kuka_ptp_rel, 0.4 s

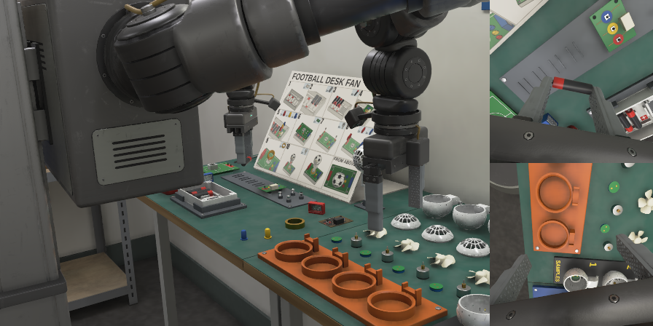R joints 110 36 -114 132 -71 5 -109, 410 -240 150, 0 0 -100, 93 37 0, 110. L joints 99 58 -115 96 -72 3 -97, 496 461 81, 1 0 -100, -70 -71 0, 49. Torso joints 724. Base. Camera -164 -937 469, 41 87 -25, 90 -44 -6

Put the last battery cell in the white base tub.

R: PTP_REL {A1 -0.09, A2 -0.08, A3 -0.02, A4 -0.01, A5 0.02, A6 -0.11, A7 0.06}
L: PTP_REL {A1 1.67, A2 2.73, A3 -0.91, A4 10.31, A5 -0.34, A6 -2.37, A7 42.93}
L: GRIP(40.9)
